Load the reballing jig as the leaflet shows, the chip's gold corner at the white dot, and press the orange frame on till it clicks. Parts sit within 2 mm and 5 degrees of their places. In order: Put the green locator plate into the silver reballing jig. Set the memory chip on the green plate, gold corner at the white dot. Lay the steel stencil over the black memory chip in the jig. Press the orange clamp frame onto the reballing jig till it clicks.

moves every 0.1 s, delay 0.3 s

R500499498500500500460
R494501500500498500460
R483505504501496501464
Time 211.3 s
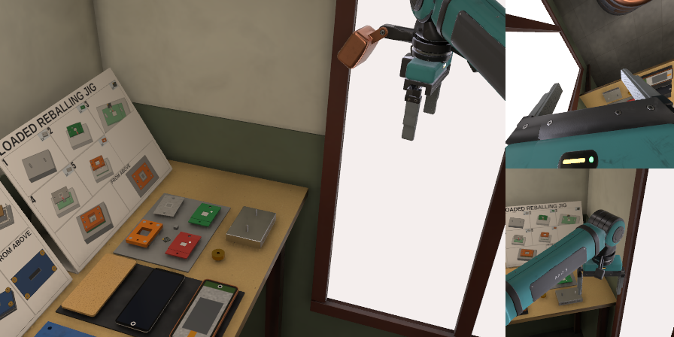C534 R576625475500600500448500415110

R468512509501491502500
R454518513502487504500
R445521515502482505500
R440523517503478506500
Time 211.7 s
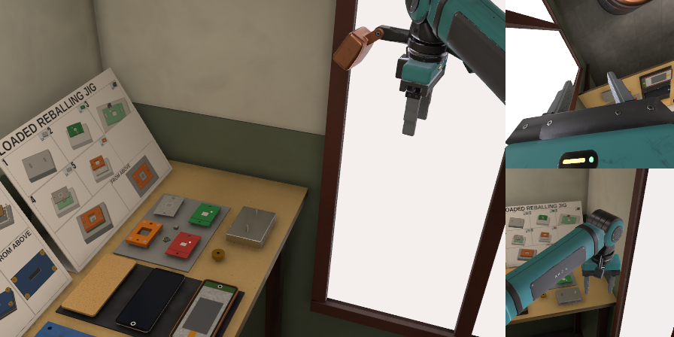C534 R572627476499600501451500413063

R438524517502475507500
R438524517502473507500
R438524517501471508500
R438523517501470509500
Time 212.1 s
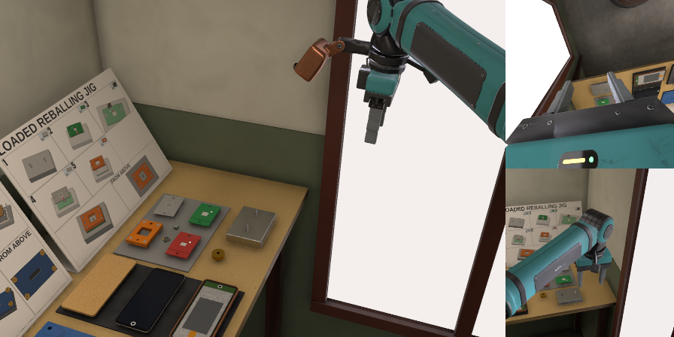C534 R553634482493600502473500404063

R438523517500468509500
R438523518499468509500
R438524518498467509500
R439525518497467509500
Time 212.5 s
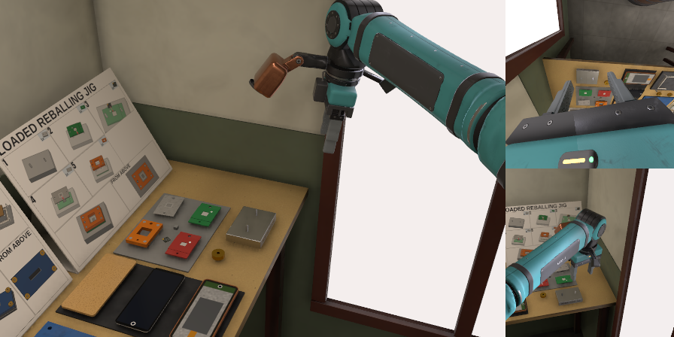C534 R532643488484599499506500400063

R440526517497467509500
R442527516496468509500
R444530515495469508500
R445532515495470507500
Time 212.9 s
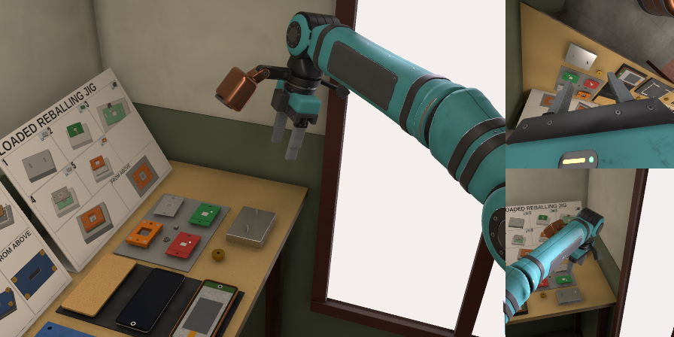C534 R511652494477597489544500410063

R448536515495472506500
R450539514495473505500
R455544512494475504500
R460549510494476504500
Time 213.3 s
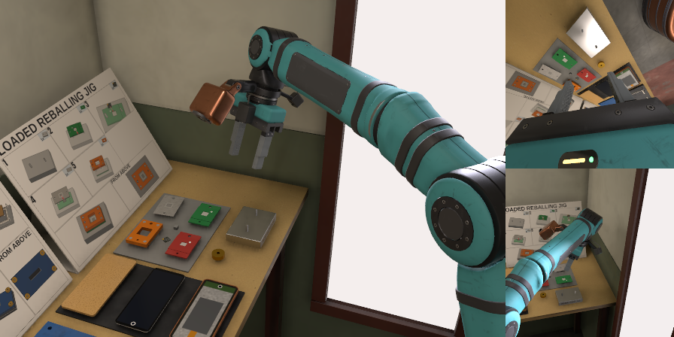C534 R495661499476594476570500428063

R467552508495479503500
R476553506496482503500
R485546503497487502500
R493536501498491501500
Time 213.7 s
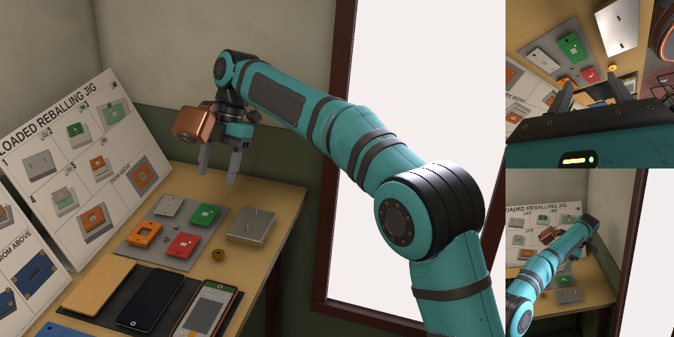C534 R478679504481591462589500455063

R498522499
R500510499
hold
R500500499500500500500
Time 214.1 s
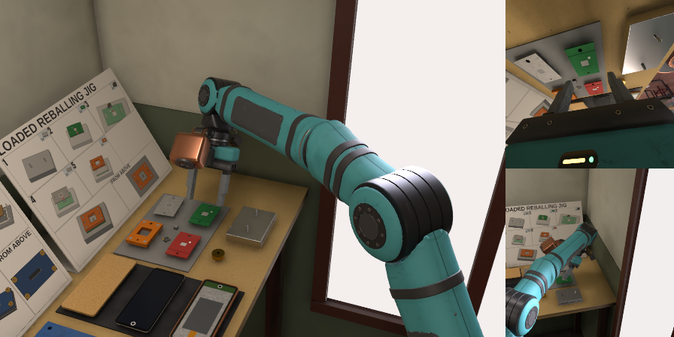C534 R474693505485589457594500466063

hold
hold
hold
hold
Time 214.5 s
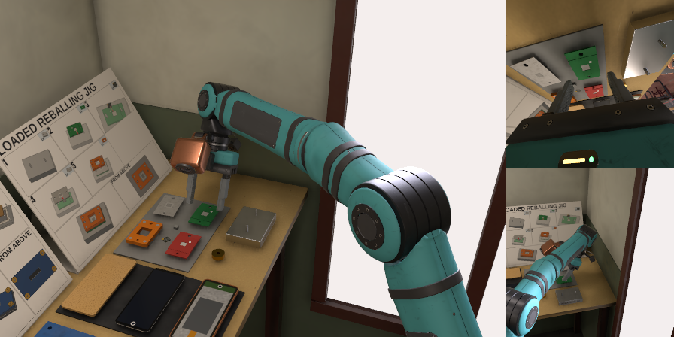C534 R474694505485589457594500467063

R501497498
R501496498
hold
hold
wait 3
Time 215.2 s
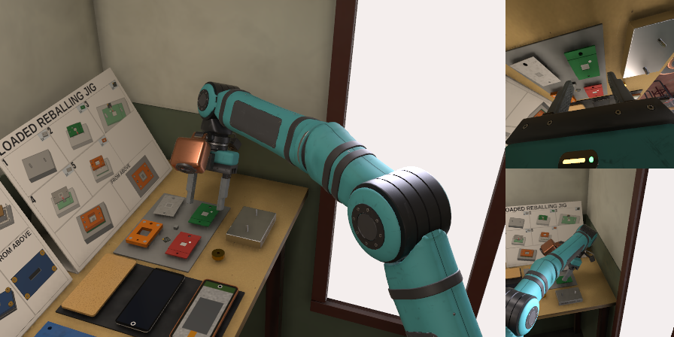C534 R474693505485589457594500467063

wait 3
R499502500
R498507501500499500500
R498511501
R498513500
R500513499
R500511499
R501507499
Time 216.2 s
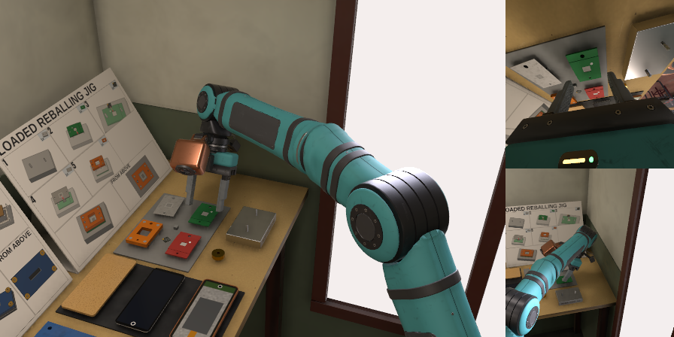C534 R473696505485589457595500467063

R500503499
hold
hold
R500498499500500500483
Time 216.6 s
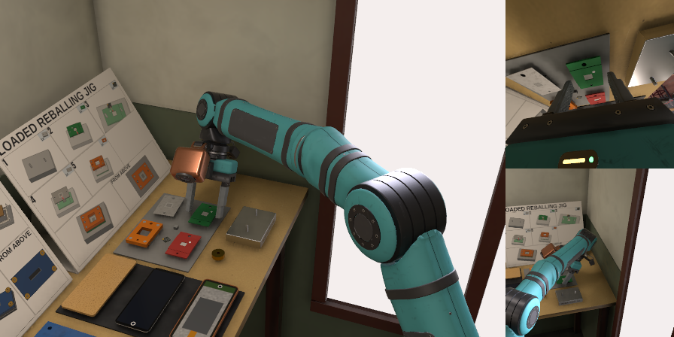C534 R473700505485589457595500468063

hold
hold
hold
hold
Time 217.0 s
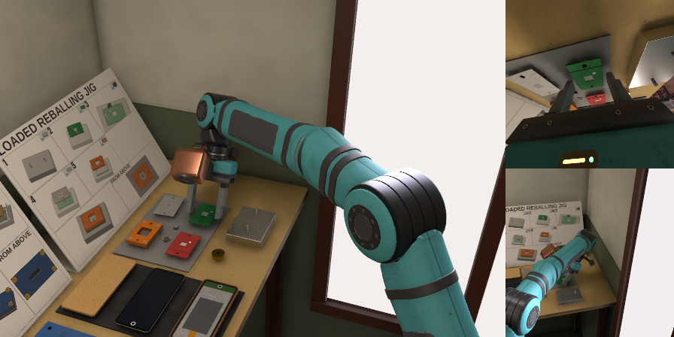C534 R473700505485589457595500467049

hold
R503487498501504500500
R506477497502509500500
R512471496503519499500
R517475494504529498500
R519483494504536498500
R519488494504539497500
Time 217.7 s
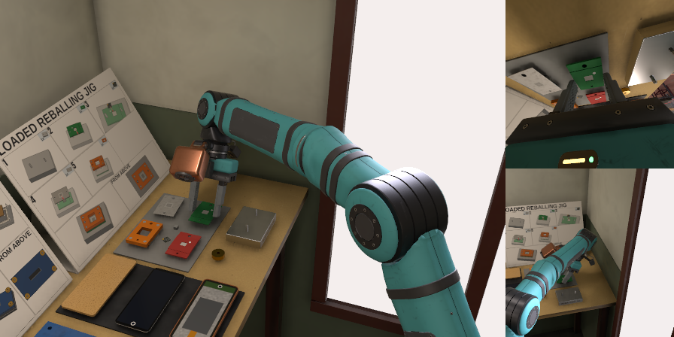C534 R474696505483590459592500462049

R517493495503540497500
R515495496503540497500
R513497496503540498500
R513496496502540498500
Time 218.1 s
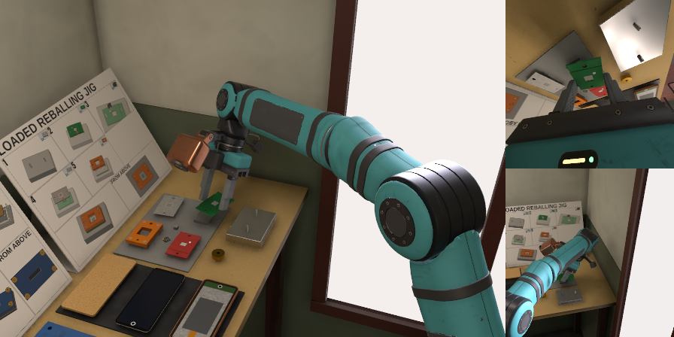C534 R479691504473591470574500433049

R512497496501540498500
R512497496501540498500
R511498496501539498500
R511498496501540498500
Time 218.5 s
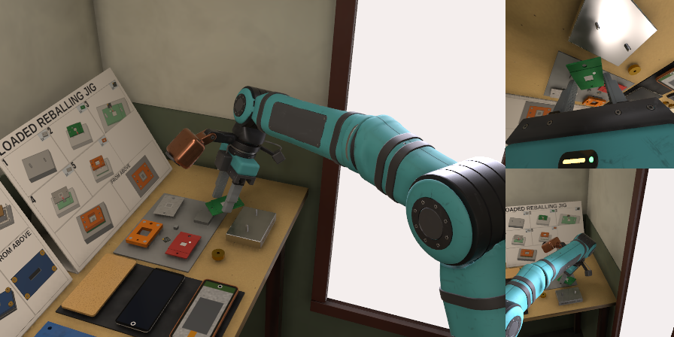C534 R485690503465593489530500405049

R510498496501540499500
R510498496500540500500
R510498496501540500500
R511498496501540501500
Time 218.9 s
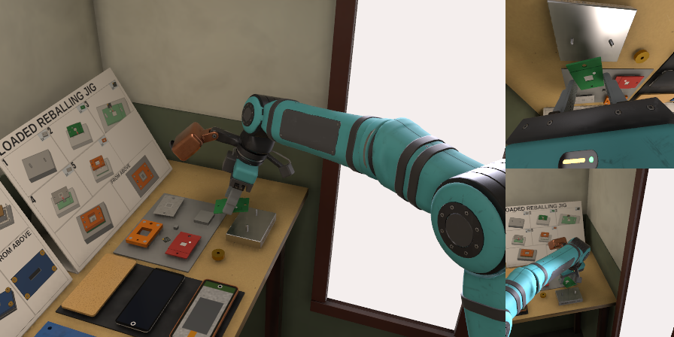C534 R488690502465594503490500401049

R510498497501540501500
R510499496502540501500
R510498497502540501500
R510499496503540501500
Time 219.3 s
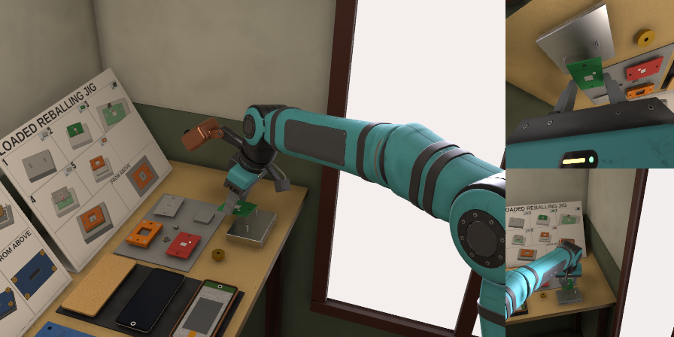C534 R491690501471594519446500416049

R510499496503540501500
R511499496503540501500
R511499496504540500500
R511499496505540500500
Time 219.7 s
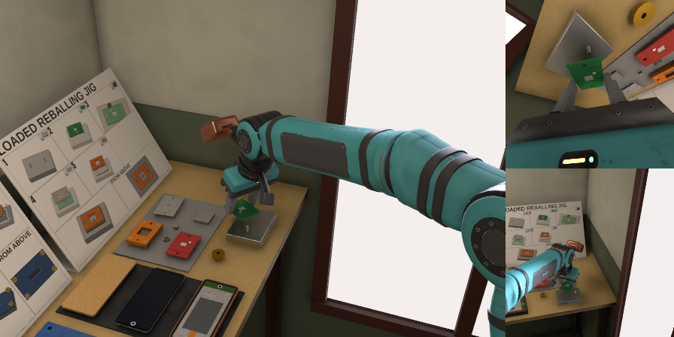C534 R495690500481593532414500449049

R512500496505539499500
R512501497505536499500
R510502497504528499500
R507504497503520499500
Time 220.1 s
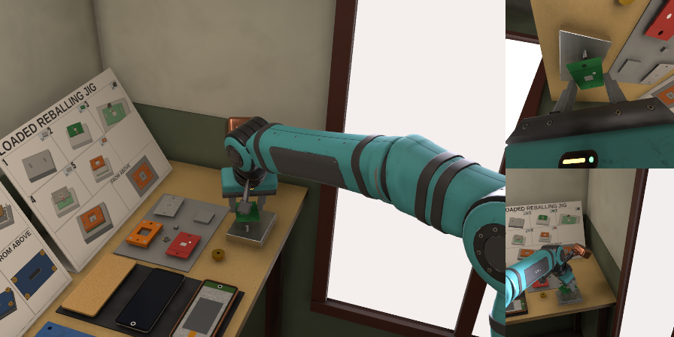C534 R499690499499591541400500499049

R504503498502511499500
hold
R500499499
hold
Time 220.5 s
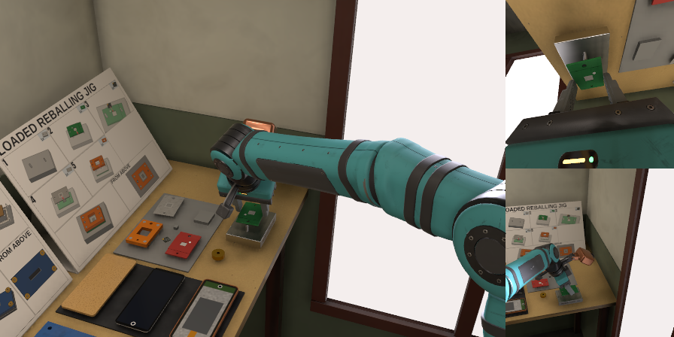C534 R502691499512589543404500528049

hold
hold
hold
hold
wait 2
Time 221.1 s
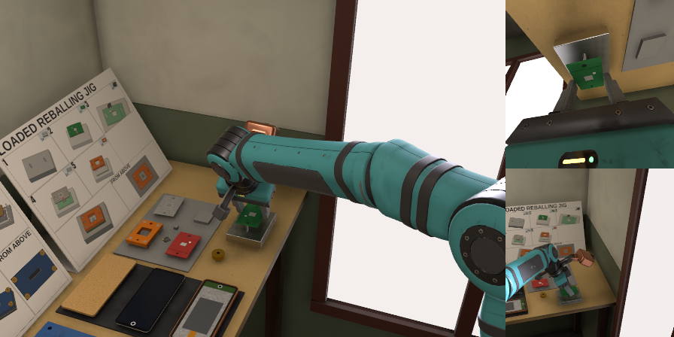C534 R502692499515589544405500532049

R500499499
R500500499500501500500
R500502499
R500504499
R500505498
R500506498
R501506498
R501507498
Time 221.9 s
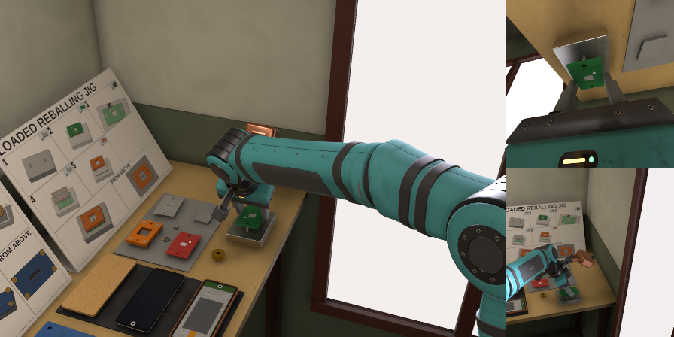C534 R502693499515589543406500533049

R501506498
R501506498
R501505498
hold
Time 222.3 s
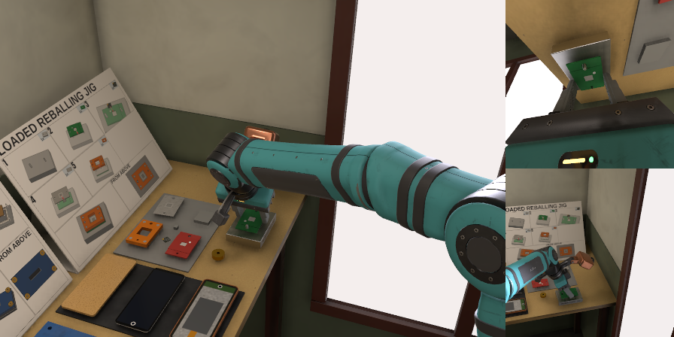C534 R501696499515589544406500533049

hold
hold
R500498499500500500500
hold
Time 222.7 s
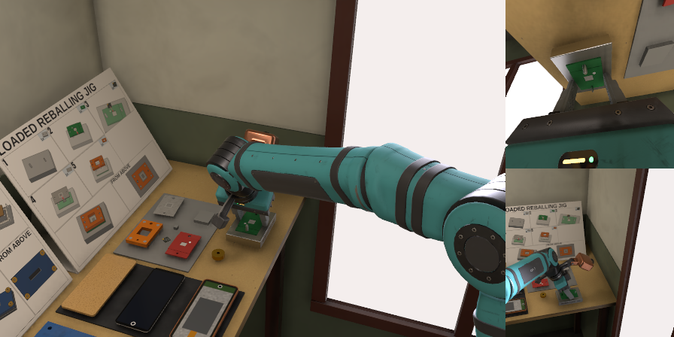C534 R501697499515589543406500533049

hold
hold
R501498499500500500512
hold
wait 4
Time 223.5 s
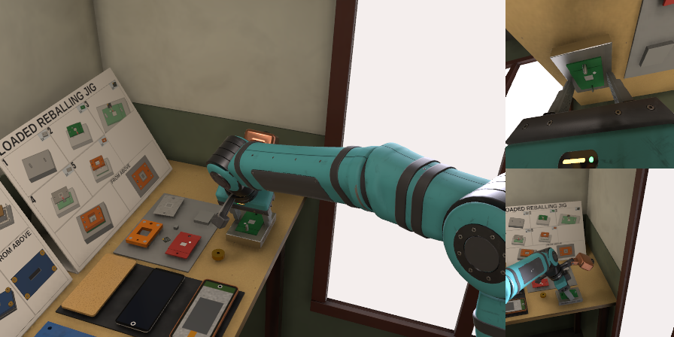C534 R502697499515589543406500533061

R499489498
R495481497499497501500
R477480492495489502500
R458486488490479502500
R446494486487471502500
R445498486485468502460
R449498486484466501460
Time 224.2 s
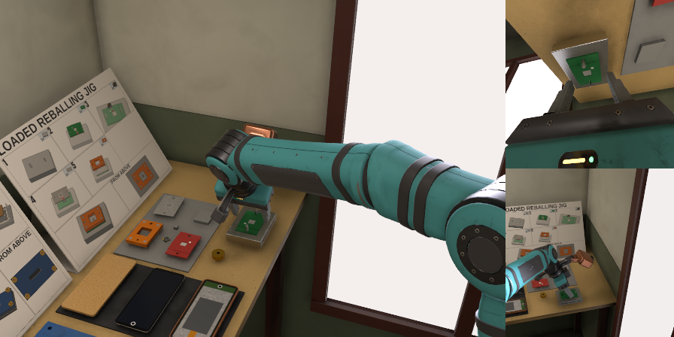C534 R498693498511590542404500527061

R450499486483466500460
R450499486484465498481
R449500487484466496500
R449502487486468495500
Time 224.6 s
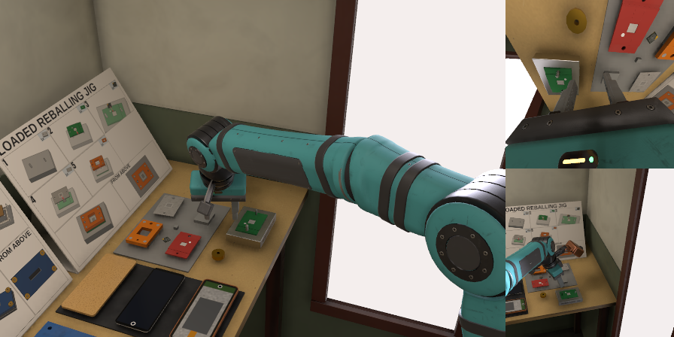C534 R480692493498596527400501491027

R451506487487472495500
R462511489491479496500
R476513492494487498500
R490510496498494499500
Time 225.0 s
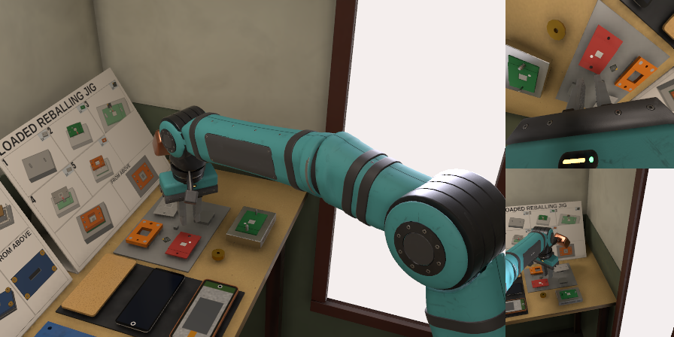C534 R465692490496599510409501458019

hold
hold
hold
hold
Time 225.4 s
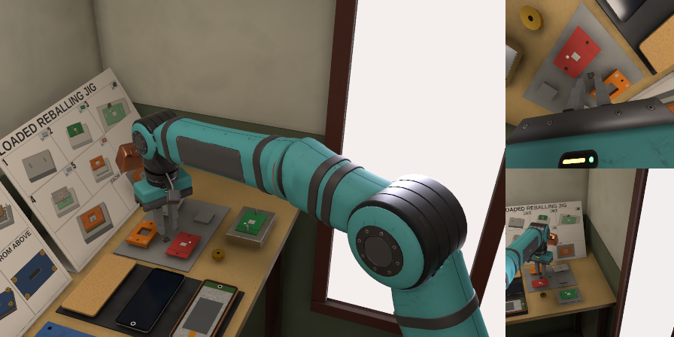C534 R455697487499600501420500440019

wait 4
R499503499500499500500
R498507499500498500500
R498512500
R499513500
R500512499500499500500
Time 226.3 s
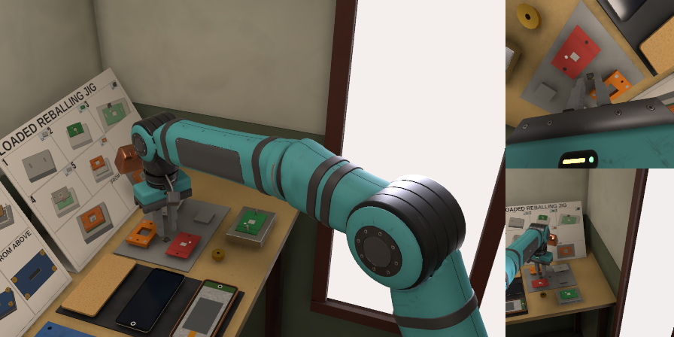C534 R455698487499600501420500440019

R501511499
hold
R501503499
hold
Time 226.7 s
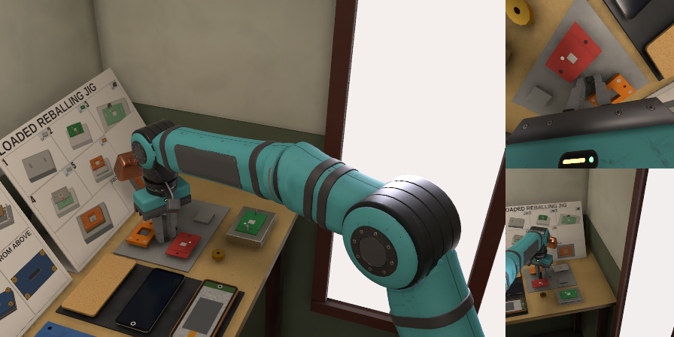C534 R454703487499600501421500439019

hold
R500501499500500500494
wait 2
R500501499500500500497
hold
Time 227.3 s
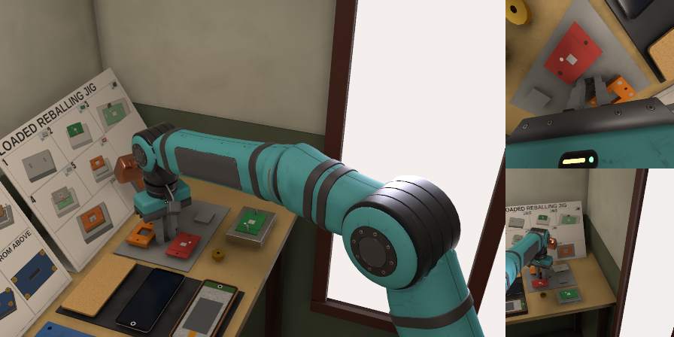C534 R454703487499600501421500439014

R501501499500500500496
R501501499500500500509
R501501499500500500490
R500501499500500500509
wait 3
